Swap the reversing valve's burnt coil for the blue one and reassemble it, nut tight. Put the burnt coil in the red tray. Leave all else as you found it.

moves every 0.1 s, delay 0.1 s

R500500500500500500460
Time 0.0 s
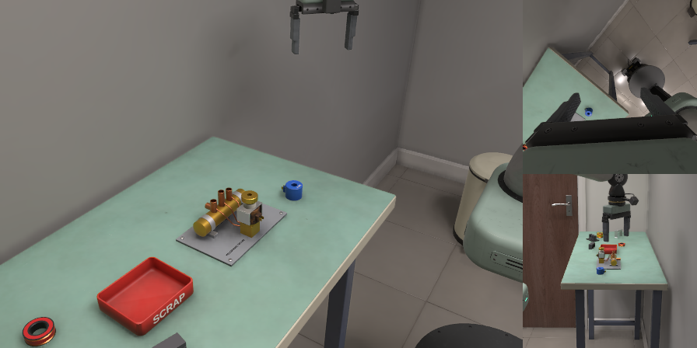C530 R529576516500600500596500527110e612503481

R498501496500507500460
R495502490500517500460
R492504483500526500476
R491505479500532500500
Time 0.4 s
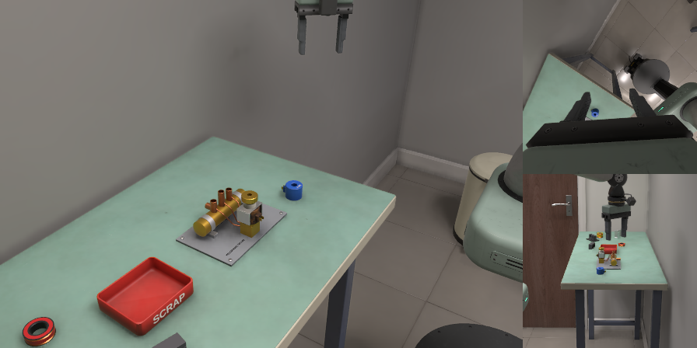C530 R528577513500600500600500509055e611503481

R489506475500539500500
R487506472500547500500
R486507469500551500500
R486507468500552500500
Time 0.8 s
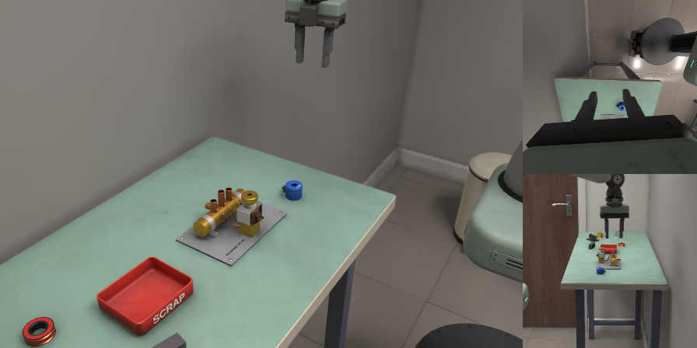C530 R523580501500600500585500447046e609503478

R485507468500552500500
R485507468500552500500
R485507468500553500500
R486508468500553500500
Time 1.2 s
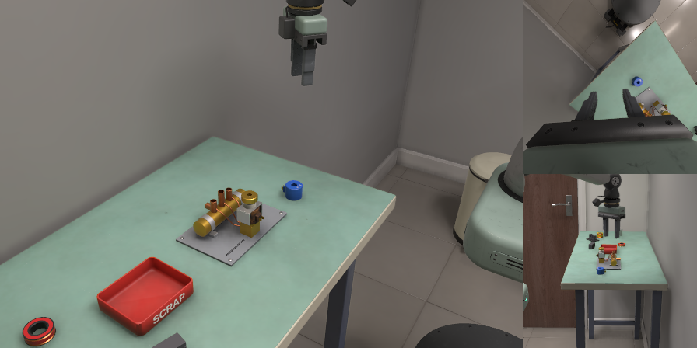C530 R516583487500600500520500402046e604505473

R486507468500552500500
R485507468500552501500e488506482
R485507469500552501500e488507480
R486507468499552500500
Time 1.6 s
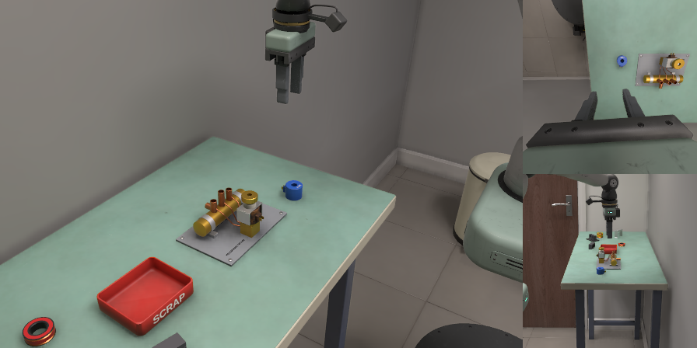C530 R510586473500600501444500417046e599508466

R486507468499553500500
R485507468500553500500
R485508468500552500500
R486508469500552501500
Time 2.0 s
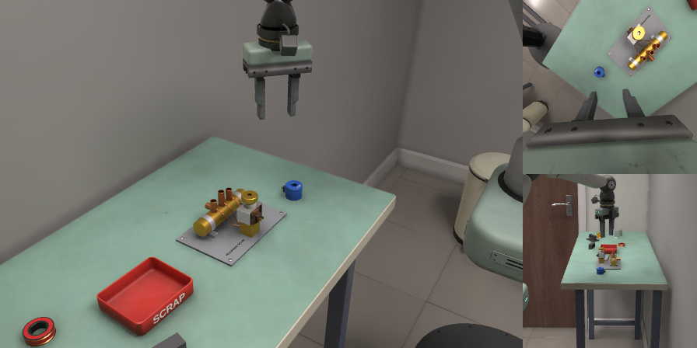C530 R503589458500600500401500484046e592512457

R486507469500552501500
R485507468500552500500
R486507471500548500500
R489506474500542500500
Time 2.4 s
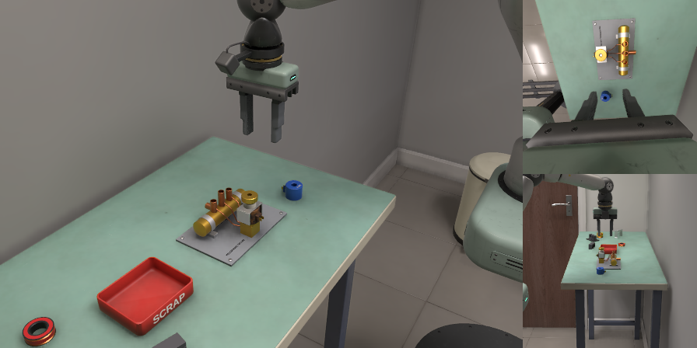C530 R497593444500600500420500559046e587518447

R491504479500535500500
R492504483500528500500
R495503489500518501500
R498501496500507501500
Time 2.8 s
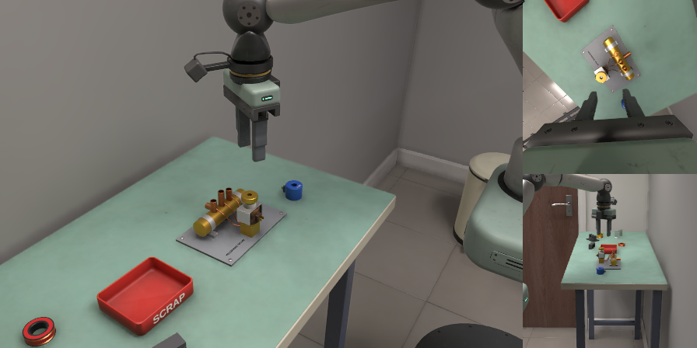C530 R493595435500600500457500590046e583524440

hold
hold
hold
R500503497
R500508493
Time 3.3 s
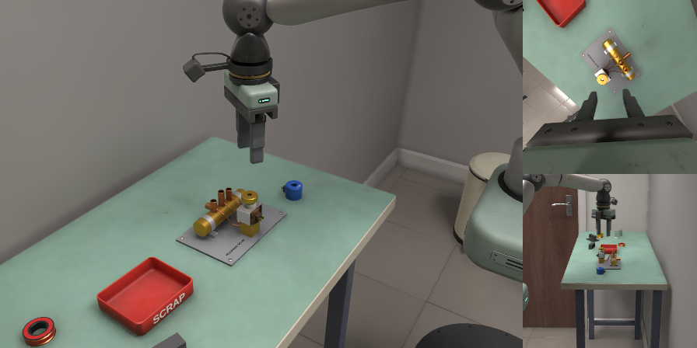C530 R493595435500600500460500592046e583524439

R500517490e497507490
R499525489e496509489
R499529492
R500527496
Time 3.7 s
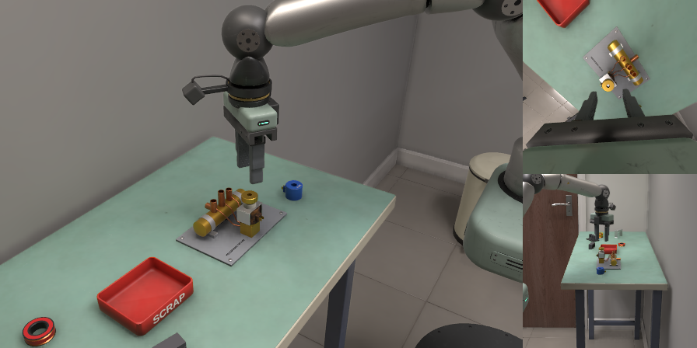C530 R493603430500600500460500592046e582527436

R500521499
R500516500
R500512501
R500508500
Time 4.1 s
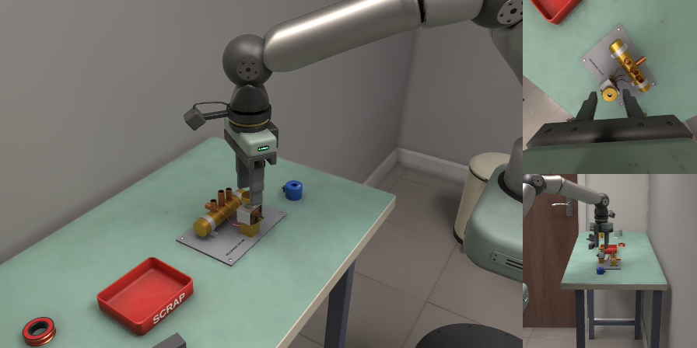C530 R493612430500600500460500592046e580529434

R500504500
hold
hold
R500500500500489500460
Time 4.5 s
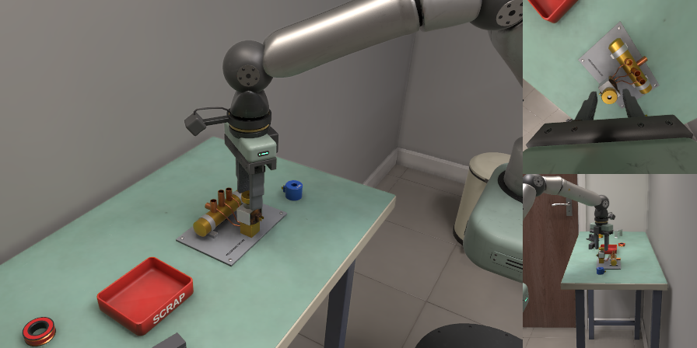C530 R493614430500600500460500592046e579530434

R500500500500476500460
R500499500500463500460
R500499500500452500490
R500499500500447500490
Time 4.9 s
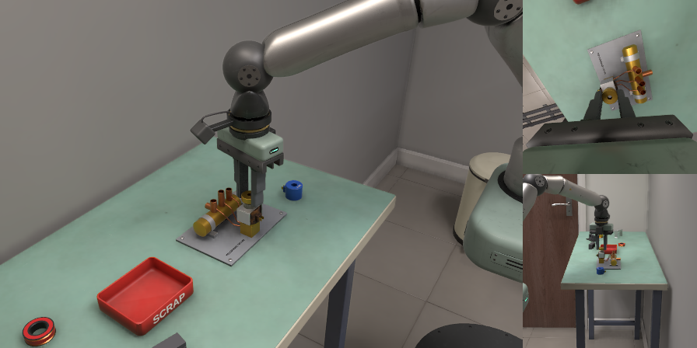C530 R493614430500600500425500566027e579529437

R500499500500446500490
R500499500500445500500
R500499500500446500500
R500499500500446500500
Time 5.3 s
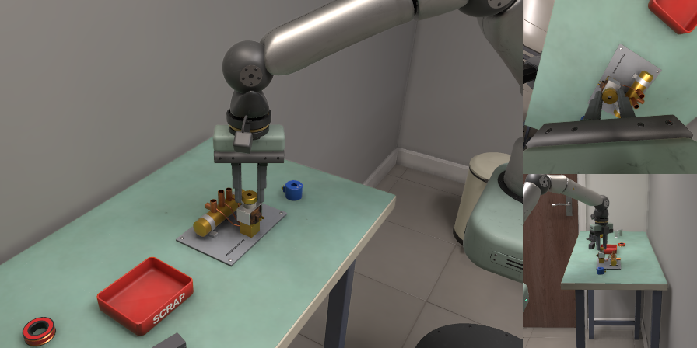C530 R493614430500600500401500488027e578527443

R500499500500446500500
R500499500500446500500
R500499500500446500500
R500499500500446500500
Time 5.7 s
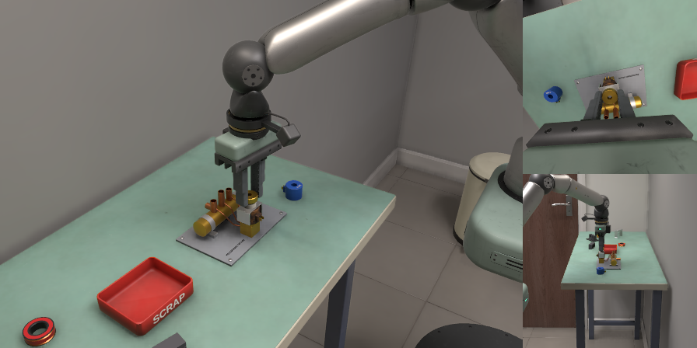C530 R492614430500600500443500418027e576526449

R501499500500447500500
R501499500500446500500
R501499500500446500500
R501499500500446500500
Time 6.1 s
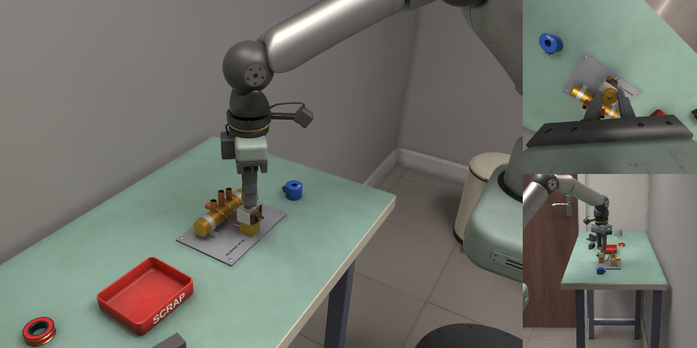C530 R492614430500600500522500402027e575526454

R501499500500446500500
R500499501500446500500
R500499501500446500500
R500499501501446500500e497502509
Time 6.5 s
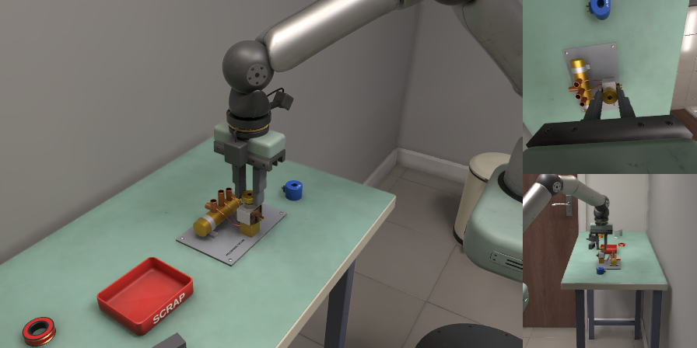C530 R492614430500600500587500451027e573527460

R500499501501446500500
R500499501500446500500
R500499501500446500500
R500499501500446500500
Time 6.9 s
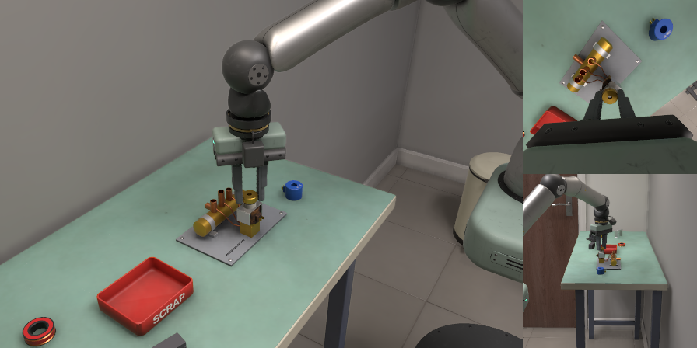C530 R493614430500600500595500532027e571528465

R500499501500446500500
R500499501500446500500
R500499501500447500500
R500499500500453500500
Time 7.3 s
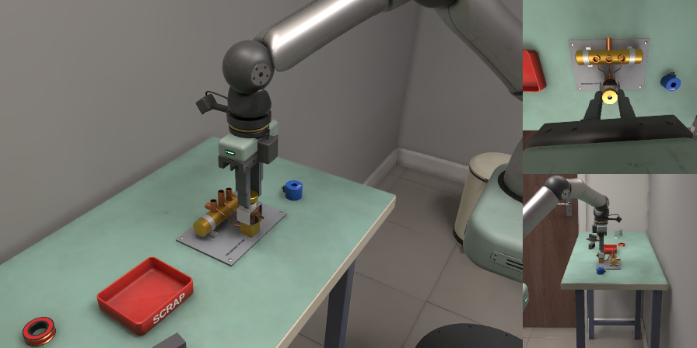C530 R493614430500600500540500592027e569530471

R500499500500461500500
R500499500500477500500
hold
hold
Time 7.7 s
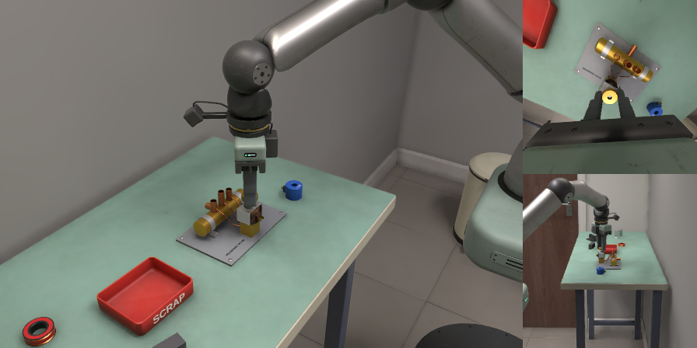C530 R493614430500600500494500600027e568532475

R500499500500511500510
R499499500500524500509
R500500500500538500500
R501501499500549500500
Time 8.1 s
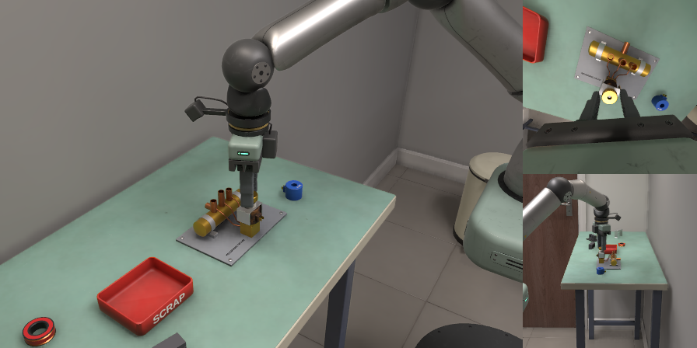C530 R492614430500600500519500598036e568532474

R501500500500553500500
R500500500500554500500
R500500500500554500500
R500499500500554500500
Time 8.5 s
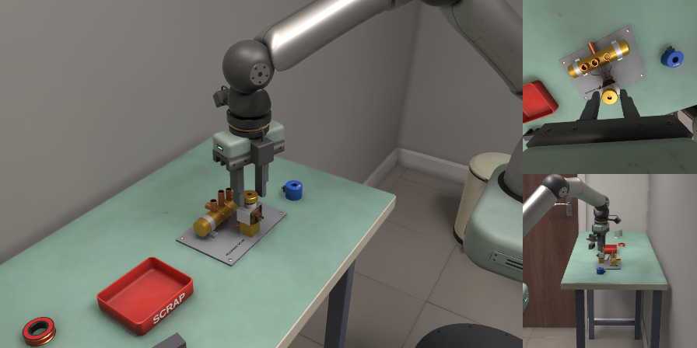C530 R493614430500600500585500553036e570529468

R500500500500554500500
R499500500500554500500
R500500500500554500500
R500500500500554500500
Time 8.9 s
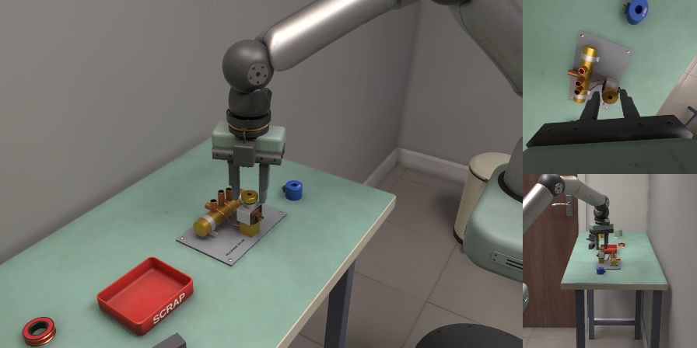C530 R492614430500600500596500472036e572527463

R500500500500554500500
R500500500500554500500
R500500500500554500500
R500500500500554500500
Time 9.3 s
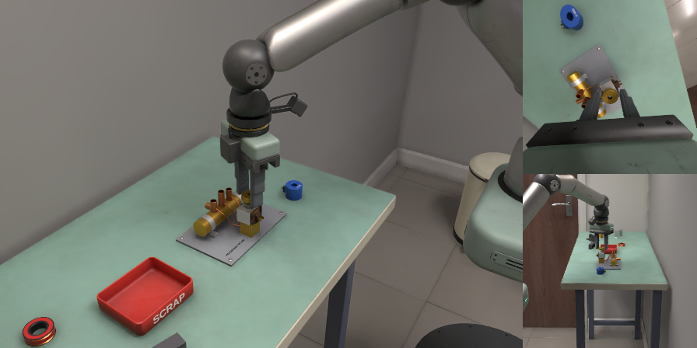C530 R493614430500600500544500410036e574526457

R500499500500554500500
R500499500500554500500
R500500499500554500500
R500500499500554500500
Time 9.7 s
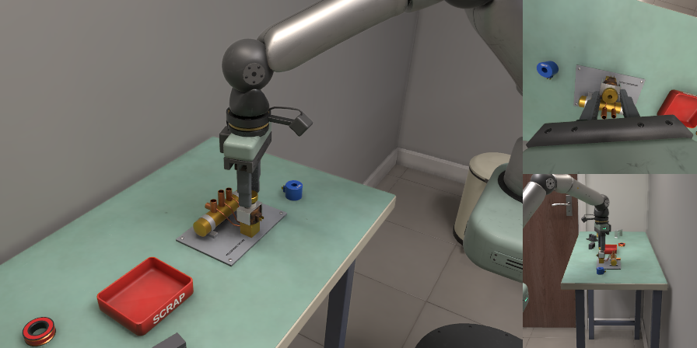C530 R492613430500600500463500407036e576526452

R500500500500554500500
R500500501500553500500
R500500500500553500500e504501485
R500500500500554500500
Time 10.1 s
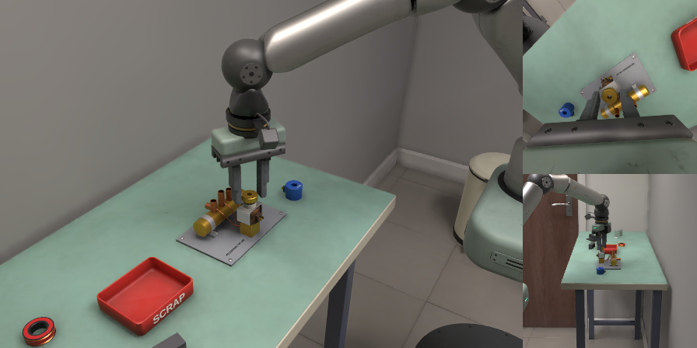C530 R492613430500600500406500465036e577527446

R501501500500554500500
R500500501500554500500
R500499500500554500500
R500500499500553501500
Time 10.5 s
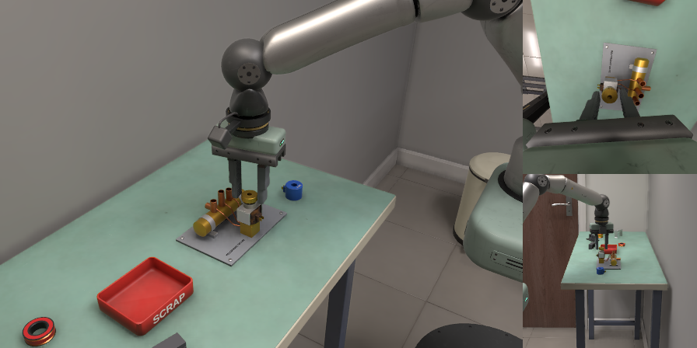C530 R492613430500600500411500546036e578528440

R500501500500547500500
R500500500500537500464
R500500500500512500500
R500499500500484500500
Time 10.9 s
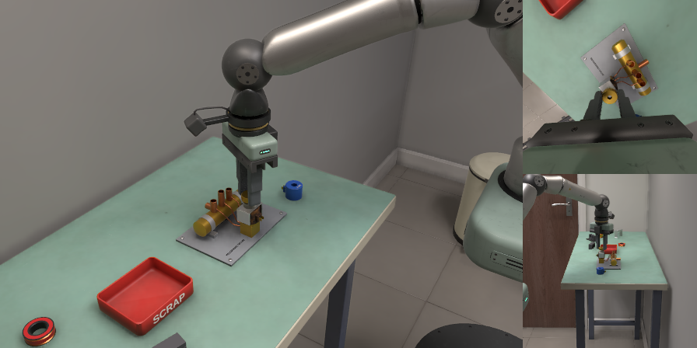C530 R492613430500600500455500589027e579529435

R500499500500463500500
R500499500500451500500
R500499500500447500500
R500499500500446500500
